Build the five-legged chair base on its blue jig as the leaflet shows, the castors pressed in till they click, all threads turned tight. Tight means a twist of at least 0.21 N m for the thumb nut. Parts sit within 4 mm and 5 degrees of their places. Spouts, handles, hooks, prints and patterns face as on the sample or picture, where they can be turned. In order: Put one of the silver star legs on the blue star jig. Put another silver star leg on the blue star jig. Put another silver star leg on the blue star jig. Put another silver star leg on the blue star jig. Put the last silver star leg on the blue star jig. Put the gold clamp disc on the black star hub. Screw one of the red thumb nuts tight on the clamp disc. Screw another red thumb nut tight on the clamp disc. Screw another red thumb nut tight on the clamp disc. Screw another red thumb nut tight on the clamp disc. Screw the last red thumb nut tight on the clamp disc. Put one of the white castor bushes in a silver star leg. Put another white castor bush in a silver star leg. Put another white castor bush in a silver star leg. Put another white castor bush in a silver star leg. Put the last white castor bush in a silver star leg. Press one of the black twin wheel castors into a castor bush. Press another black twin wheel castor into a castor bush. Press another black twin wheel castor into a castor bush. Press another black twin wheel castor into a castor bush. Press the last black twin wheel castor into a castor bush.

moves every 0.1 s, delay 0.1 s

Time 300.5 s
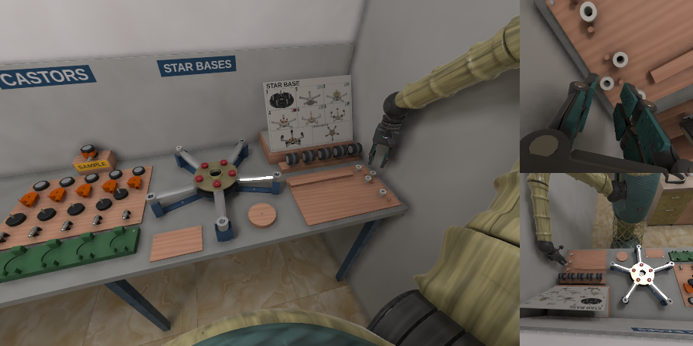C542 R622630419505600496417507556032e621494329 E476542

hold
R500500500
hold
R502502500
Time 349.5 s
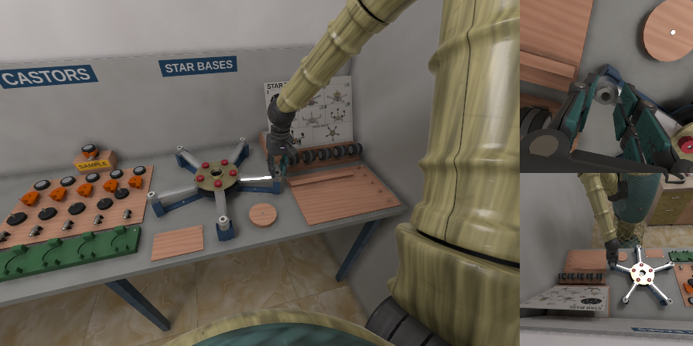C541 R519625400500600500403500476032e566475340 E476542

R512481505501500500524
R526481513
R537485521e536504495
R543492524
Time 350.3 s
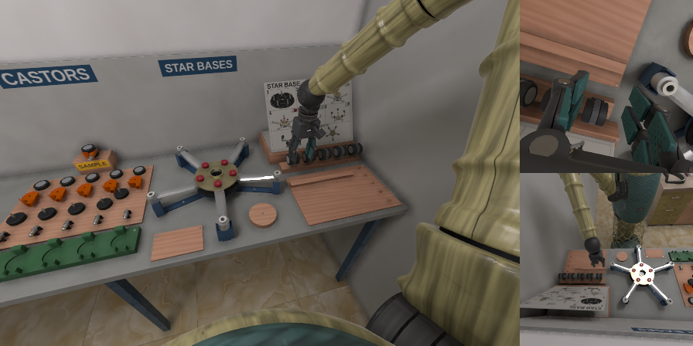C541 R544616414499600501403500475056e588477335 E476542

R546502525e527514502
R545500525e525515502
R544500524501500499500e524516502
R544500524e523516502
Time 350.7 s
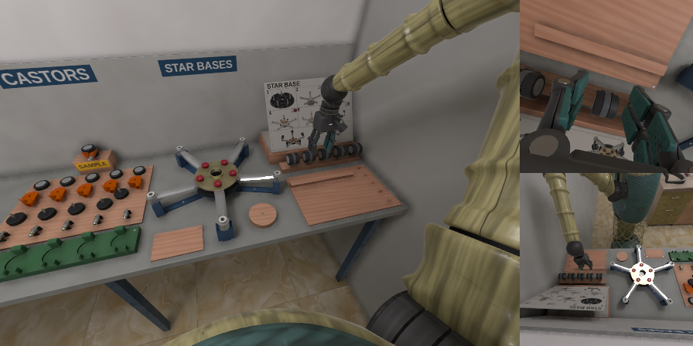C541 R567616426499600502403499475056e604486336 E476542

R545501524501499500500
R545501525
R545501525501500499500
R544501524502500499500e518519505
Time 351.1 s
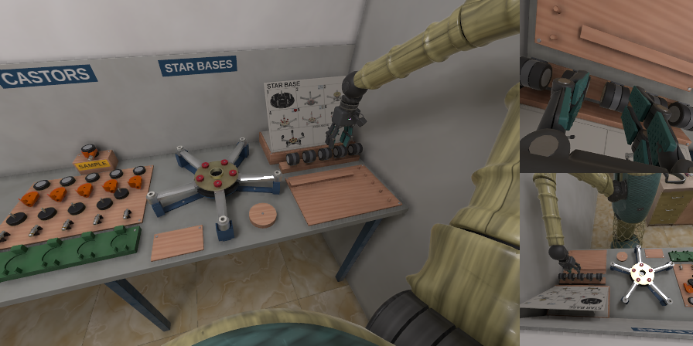C541 R587616437498600503403499474056e614495338 E476542

R543503523e519521505
R542506522e516522507
R533508518
R520508512
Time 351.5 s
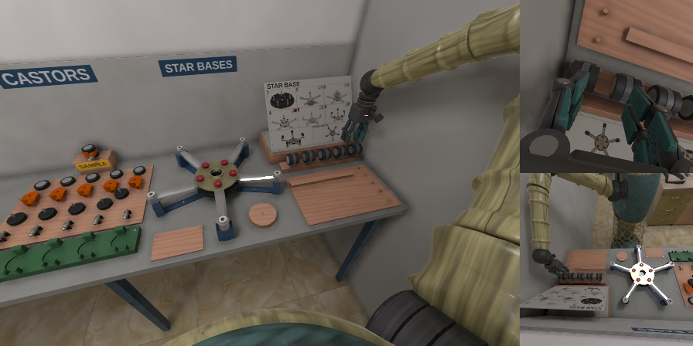C541 R606619448498600504403499474056e621505341 E476542

R509505506
R502500502
R498498499
R496498498501499500500
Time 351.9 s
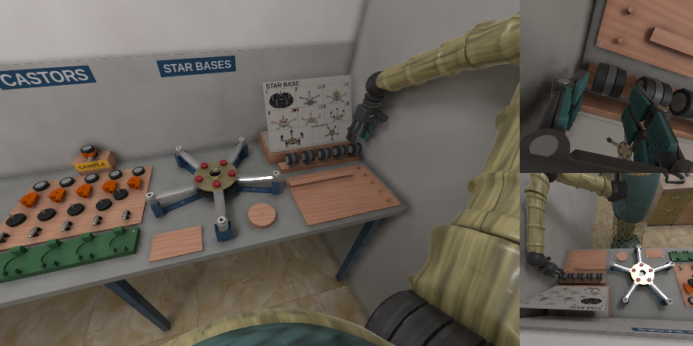C542 R609622450498600504403499474056e620506341 E476542

hold
hold
R499508500500502499500
R500519502
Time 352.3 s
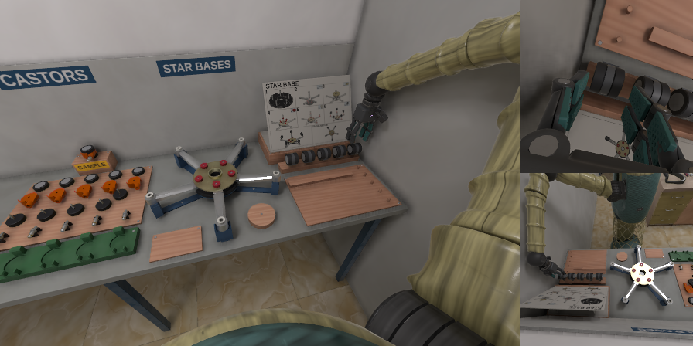C542 R609621449498600505404500473056e620505341 E476542

R501528503500501500500
R502531503
R503528501
R501521500e503512505
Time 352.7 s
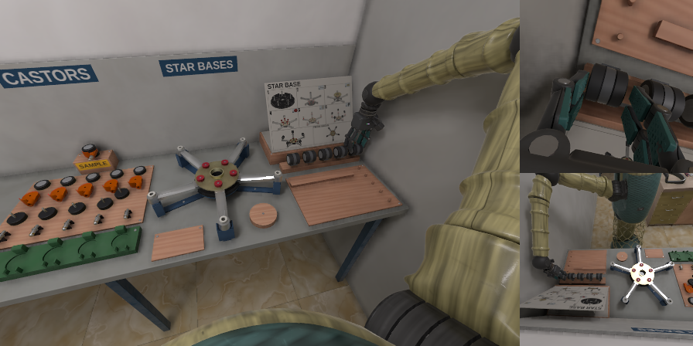C541 R610631451499600504403500475056e621511346 E476542

R498508499
R497500498
hold
R496497498500500500469
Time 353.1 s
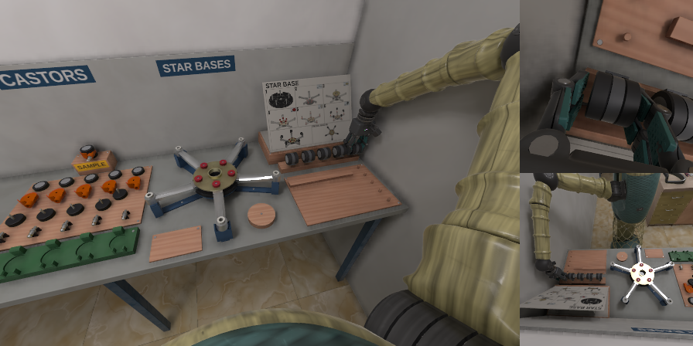C542 R609637451498600504403500475056e618513347 E476542

hold
R498499499
hold
R499498499
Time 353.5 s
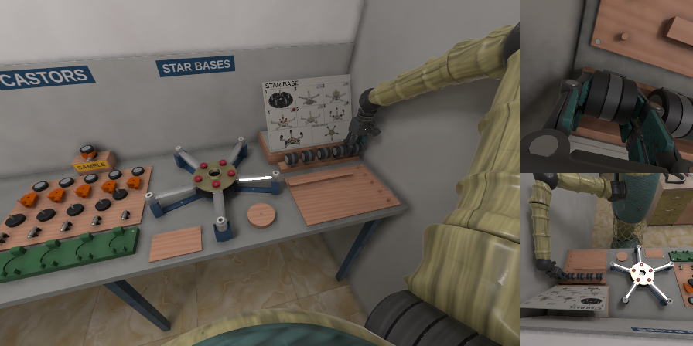C542 R608637450499600505403500475044e618512347 E476542

R499490499
R500479499
R499465498500499500500
R496455498500498500500
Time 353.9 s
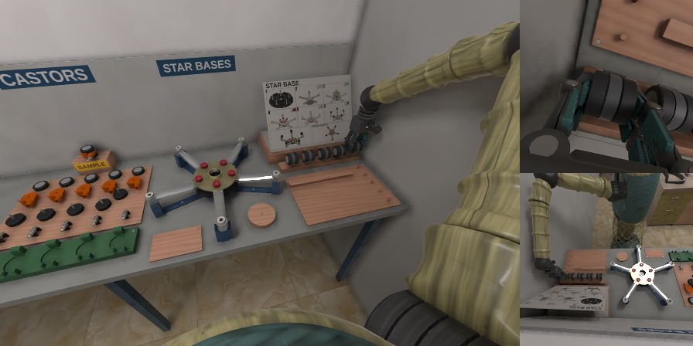C542 R609633450499600505403500475044e619510345 E476542

R485453497500497500500e500483487
R473457495500496499500e495483490
R461467492499496499500e488483495
R453478491499496500500e484486500
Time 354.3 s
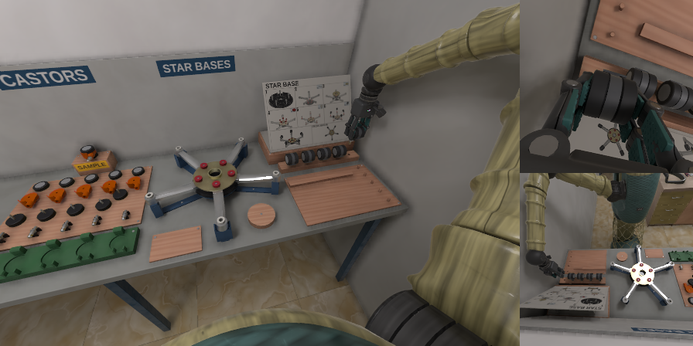C542 R600612449499600505405500470044e614498338 E476542

R449486491499496500500e483488502
R449491491500496500500e482490504
R450495492500496500500e481492505
R450496494499496501500e479492506
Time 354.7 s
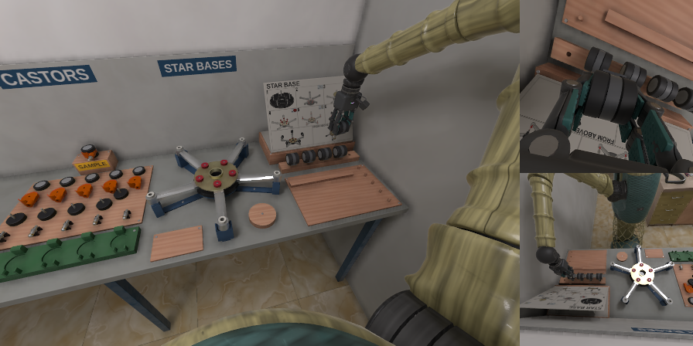C541 R582606446500600504406501465044e609493340 E476542

R451496495499496501500e477492507
R449495495500495500500e476492507
R447492495500495500500
R446491495500496500500
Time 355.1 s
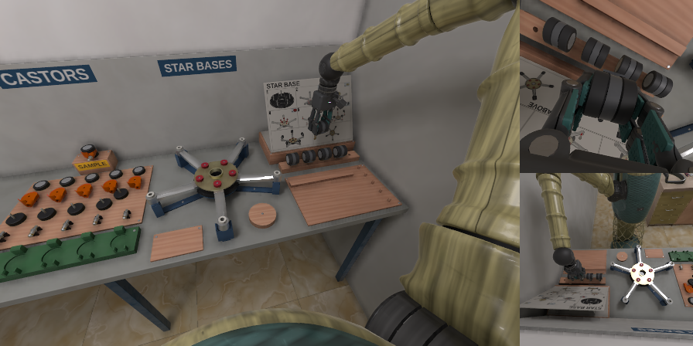C541 R560604443500600504409501459044e598489342 E476542

R447494496500496500500
R448494498500496500500
R448494498499496501500e473499509
R447493498499496501500e474501509
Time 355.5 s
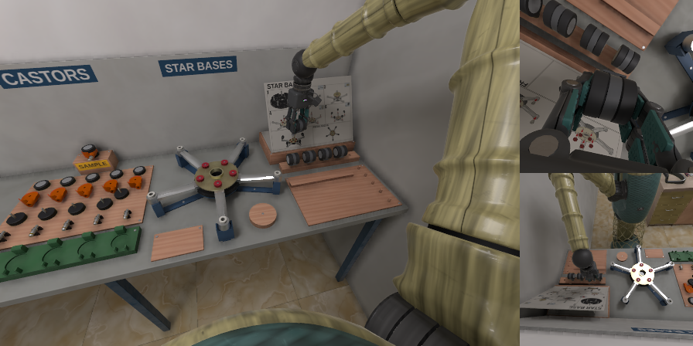C541 R533601442500600503412501452044e581486347 E476542

R448493499500496500500e471501509
R447493500500496500500
R447494500500496500500
R447493501500495500500
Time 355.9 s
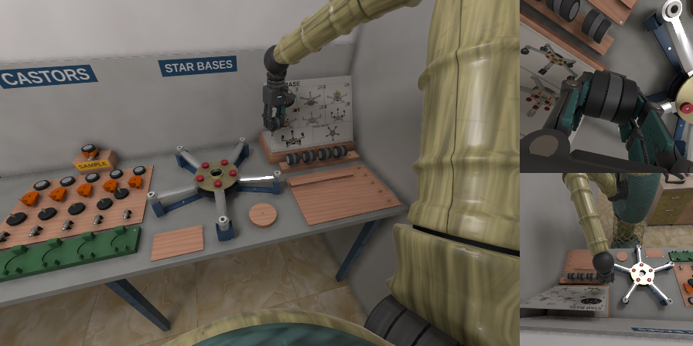C541 R513599442500600502415501448044e571486350 E476542

R448493501500495501500
R447493502500496501500
R448494502500496500500e466508508
R447494501500496500500e467509508
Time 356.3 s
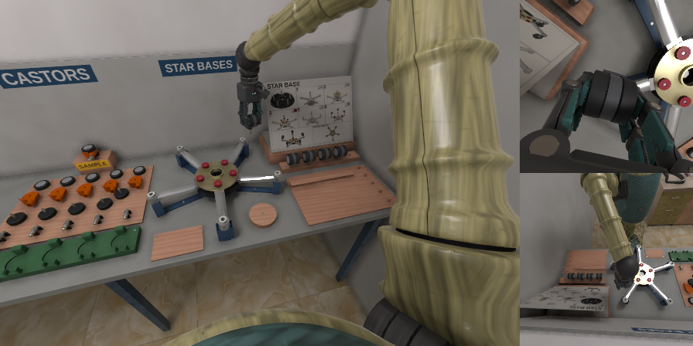C541 R487596443500600502419501441044e551488355 E476542

R448494501500496500500
R448493501500496500500
R448494501500496500500
R447494501500496501500
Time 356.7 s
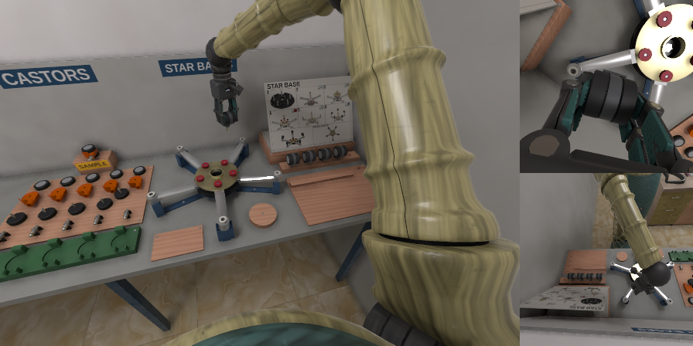C541 R464593443500600501423501436044e534493357 E476542

R447494502500496501500
R448493502500496500500
R447495501500495500500e462522505
R447498501500495500500e462526505
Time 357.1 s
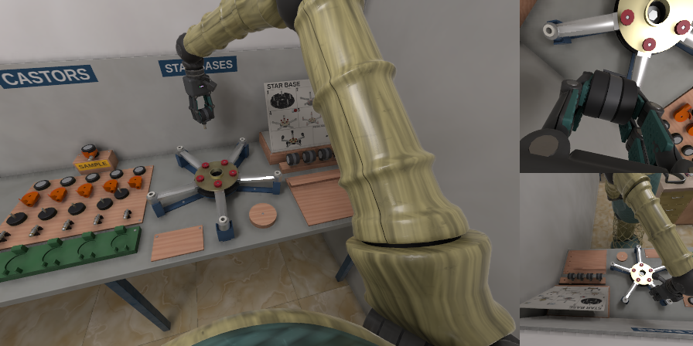C541 R443591444500600500427500432044e521499358 E476542

R448503501500496500500
R449508501500496500500
R455517501500496501500
R466526501500496501500
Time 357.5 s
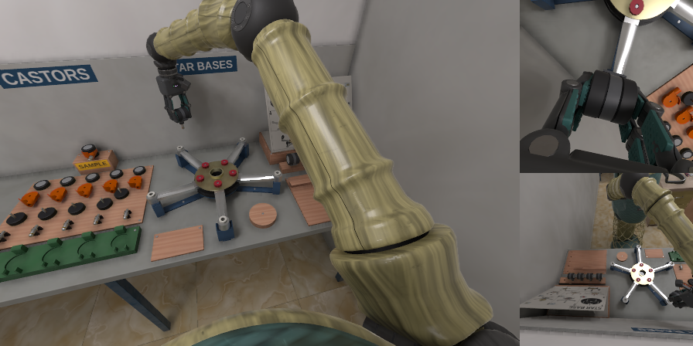C541 R418593445501600499432500427044e498516361 E476542

R481527501500496501500
R494521500
R500509500501499500500
hold
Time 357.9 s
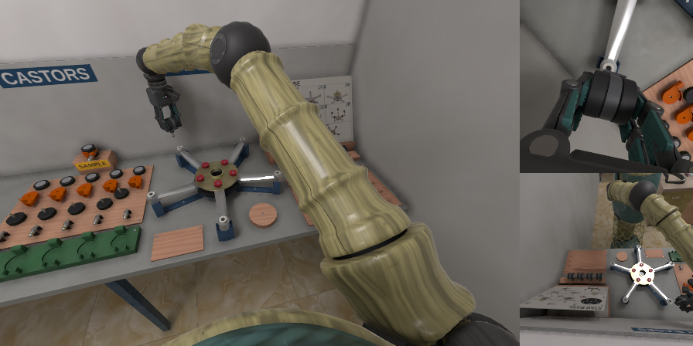C541 R410604445500600499435499424044e494523362 E476542

hold
hold
hold
R501499499
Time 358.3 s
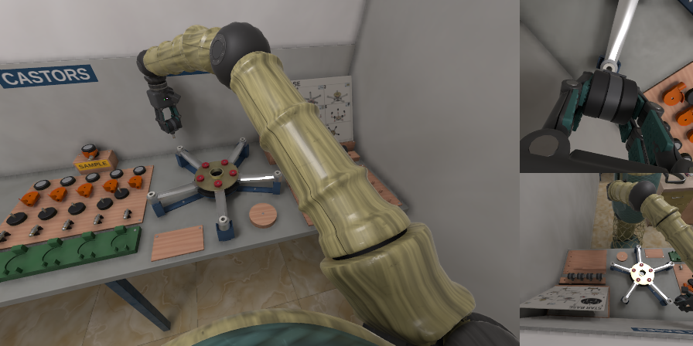C541 R411604445500600500436500423044e494522362 E476542

hold
hold
hold
R506505495
R511511491500499500500
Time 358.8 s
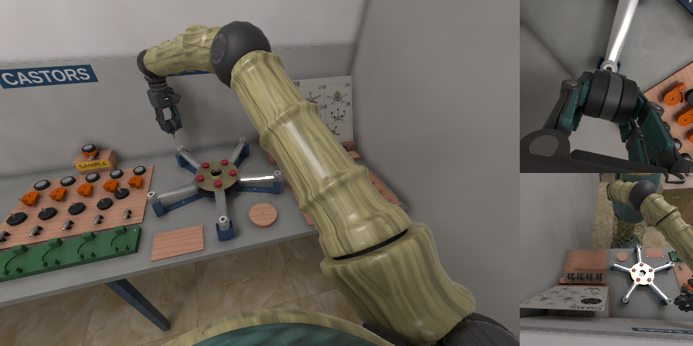C541 R411603445500600500436500424044e494522362 E476542

R512514490
R509515492
R504514496499500500500
R501510499
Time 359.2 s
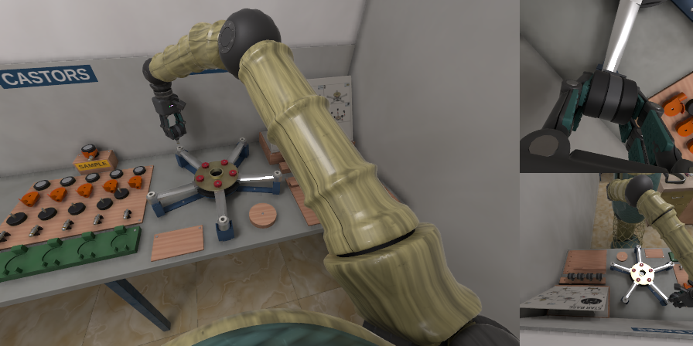C541 R415610441500600500436500423044e498518362 E476542

R500508500
R500507499
R500504499
hold
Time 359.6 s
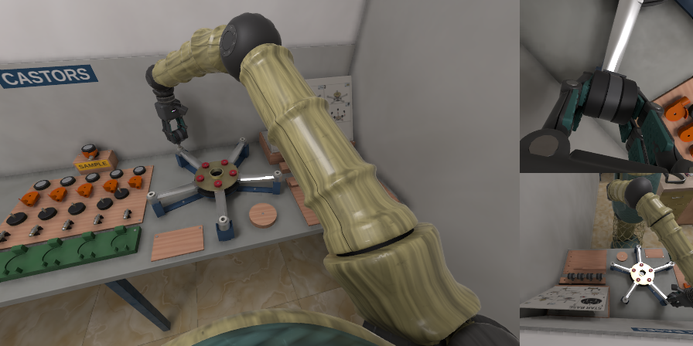C541 R416614441500600499436499423044e499519363 E476542

hold
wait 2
R500507500
R500515500e501509505
R500519500
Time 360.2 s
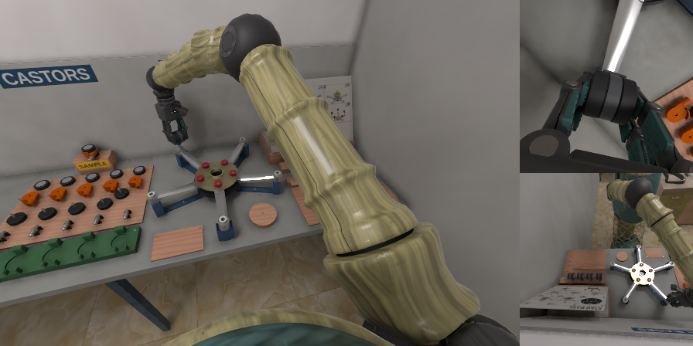C541 R416615441500600499436499423044e498520363 E476542

R500517500
R500516500
R500515500
R500507500
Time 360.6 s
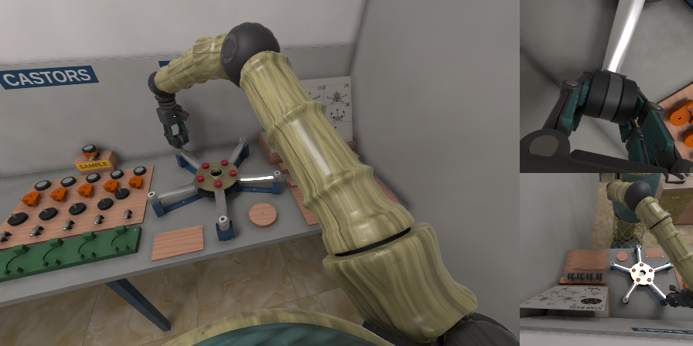C541 R415619442500600499436499423044e498523365 E476542

R500499500
R500497500
hold
hold
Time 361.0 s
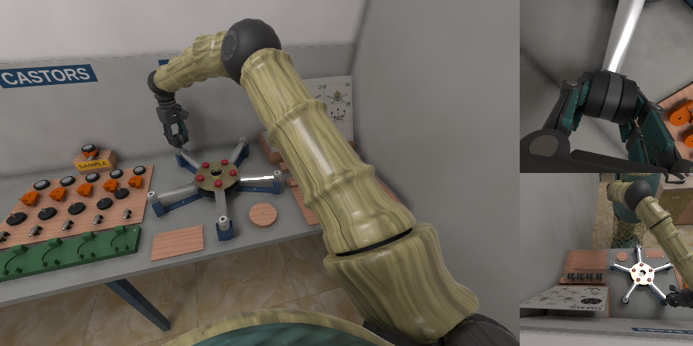C541 R416618441500600499436499423044e499521364 E476542

R500497500500500500512
hold
hold
hold
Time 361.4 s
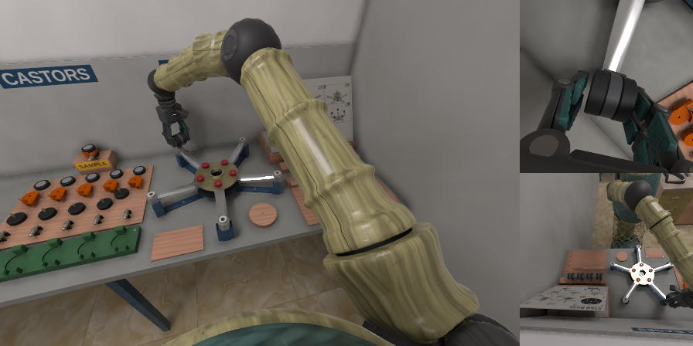C541 R415617441500600499436499423056e499521364 E476542

R500496500
R500486499
R503473499
R507462499501501500500
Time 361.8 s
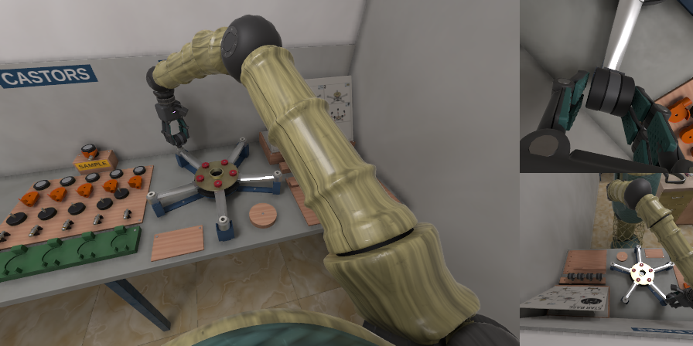C541 R416611441500600499436499423056e500518362 E476542

R519464499501502500500
R536477497500504500500
R549491496499505500500e540471498
R553498496500505500500e543474499
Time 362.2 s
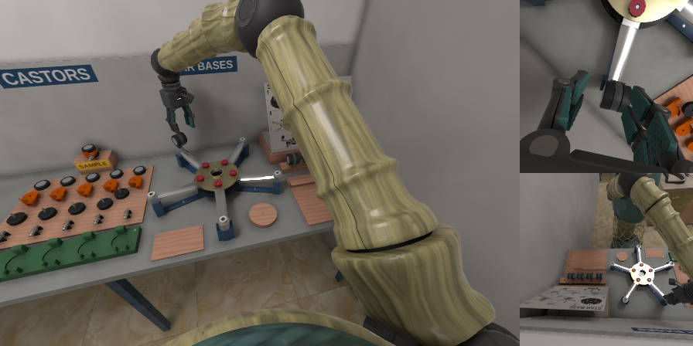C541 R427601440500600500433500426056e507508360 E476542

R553501496500504500500
R552503496500504500500
R552505496500505499500
R552505496500505499500
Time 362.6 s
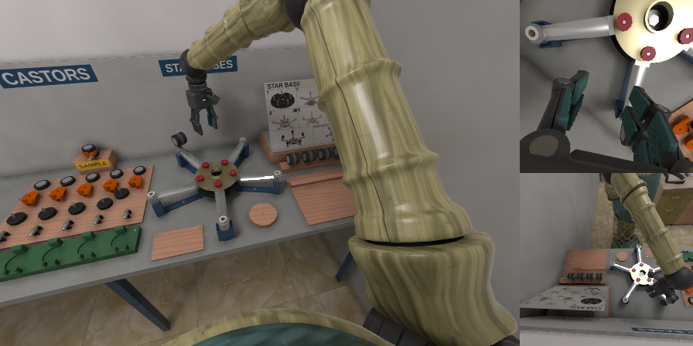C541 R450602439499600501428500431056e526497359 E476542

R551505497500505500500
R551505497500505500500e538489496
R552505498500505500500
R552505499500505500500
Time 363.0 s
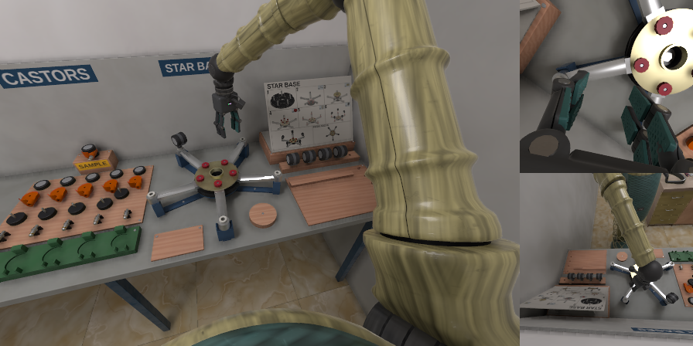C541 R473604437499600501423500436056e542491356 E476542

R552505498500505499500
R551505499500504499500
R552505500500504500500e535497495
R552505501500505500500e536498495
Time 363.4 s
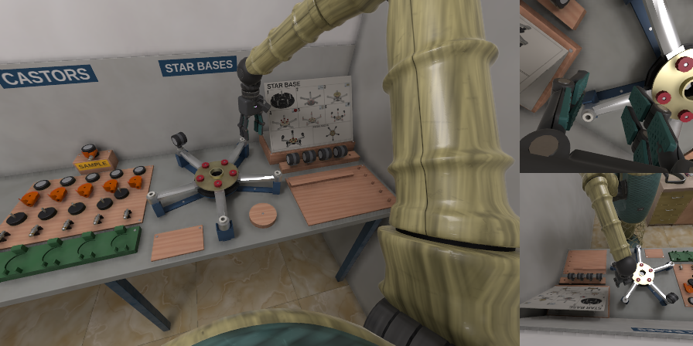C541 R497607437499600502419500442056e557487353 E476542

R552505502500505500500e533498494
R551505502500505499500e531500494
R551505502501505499500
R551505502501505500500
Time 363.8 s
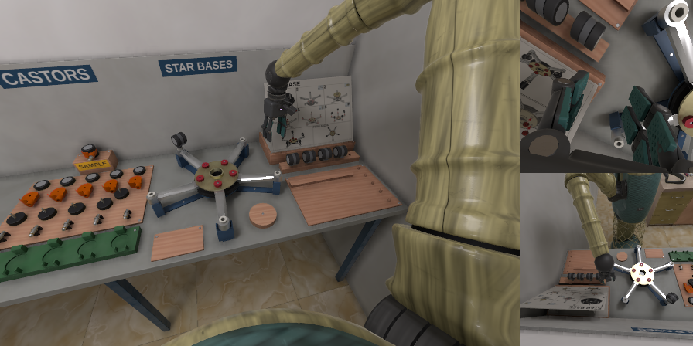C541 R520609438499600502414500449056e573487351 E476542

R551505503500505500500
R551505505500504500500
R551505506500504499500e530506494
R551505505500505499500
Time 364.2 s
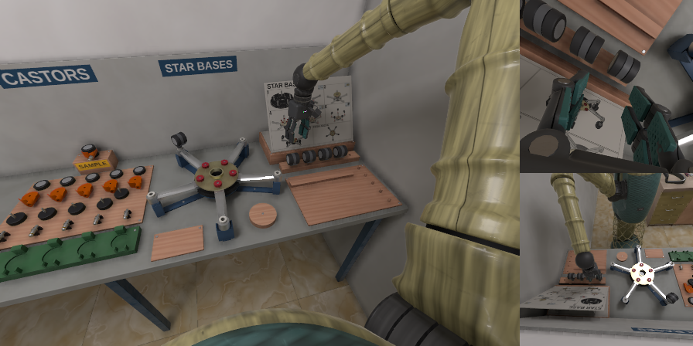C541 R543612439498600503411500455056e586488347 E476542

R552505505500505500500
R551505506501505500500
R551506506501505499500
R550506506500505499500e526511495
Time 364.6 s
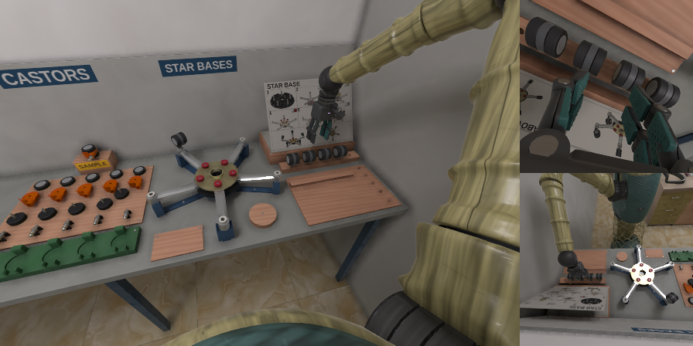C541 R569615442498600504407500462056e601492344 E476542

R549507506500505500500
R547510505501505500500
R538510504501504500500
R523510502500503500500
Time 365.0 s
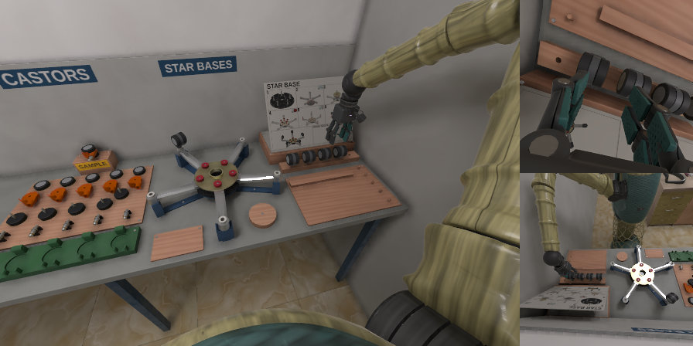C541 R589619445498600504405499469056e612498342 E476542

R511507501500502499500
R503503500
hold
hold
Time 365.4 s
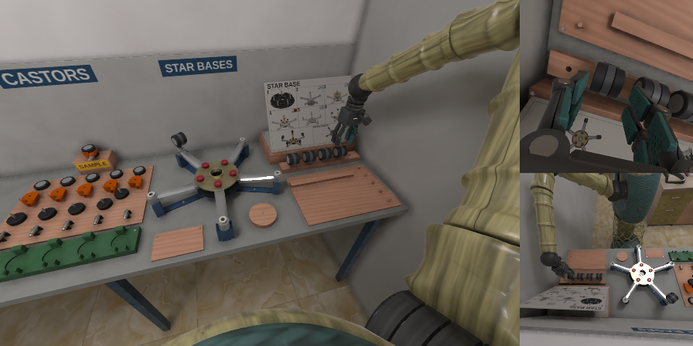C541 R592621445498600504404500471056e613499343 E476542

hold
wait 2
R498499499
hold
hold
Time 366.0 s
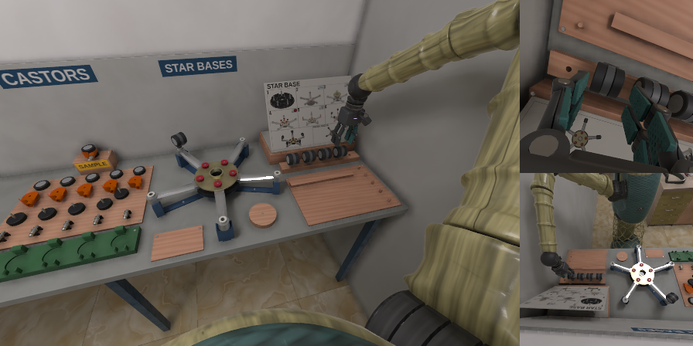C541 R592621445499600504404500471056e613499343 E476542

hold
R500509501500503500500
R501519502500506500500
R500526502e499512510
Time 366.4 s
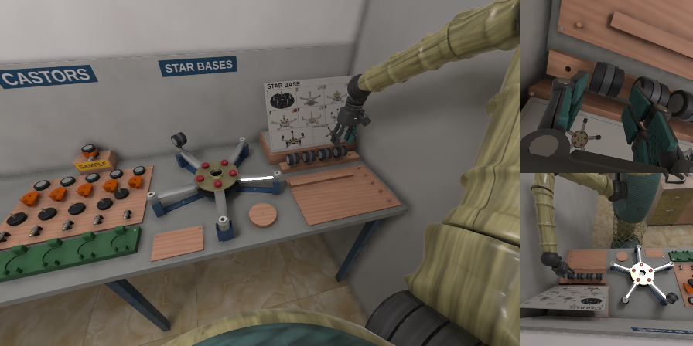C541 R592623446499600504404500473056e612500344 E476542

R499528501
R500525500501500500500
R499518501
R498509500
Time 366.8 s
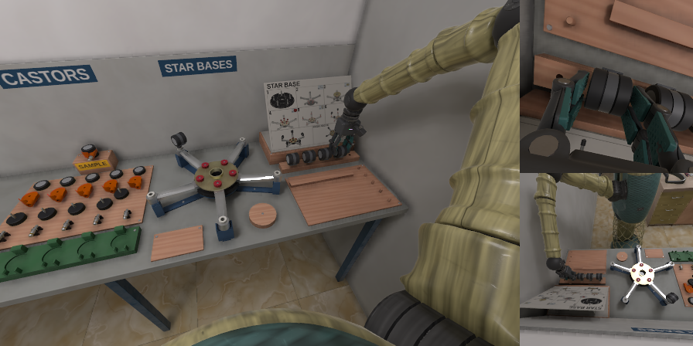C541 R592635446499600505403500476056e611506349 E476542

hold
hold
R500498500500500500469
R500499500
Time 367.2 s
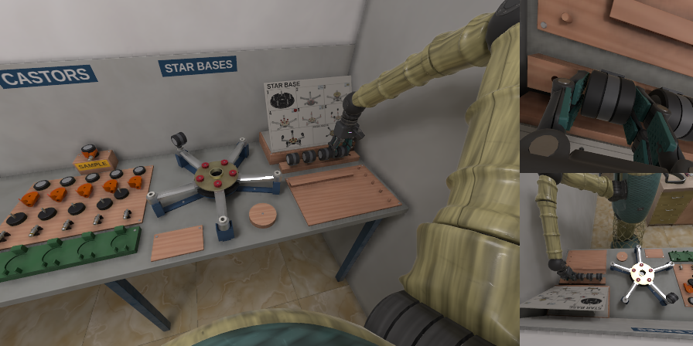C541 R592637446499600505403500476056e611506350 E476542

hold
hold
R499498499
R499489499
